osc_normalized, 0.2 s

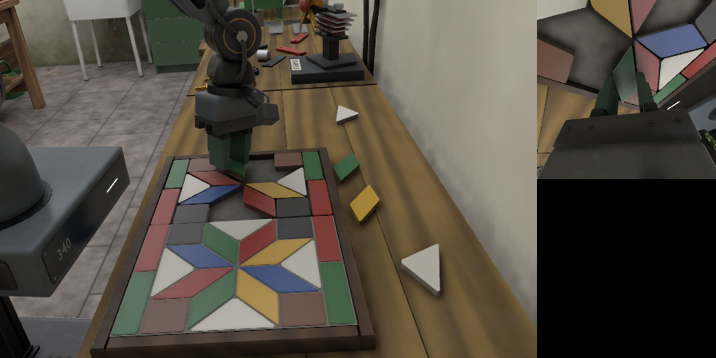R 391 117 30, -10 -14 -99, -62 -77 17, 30. Camera 541 -528 365, -12 86 -50, 99 10 -6

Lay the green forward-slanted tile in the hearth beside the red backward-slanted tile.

[-0.007, -0.007, -0.027, 0.000, 0.000, 0.000, 0.49]
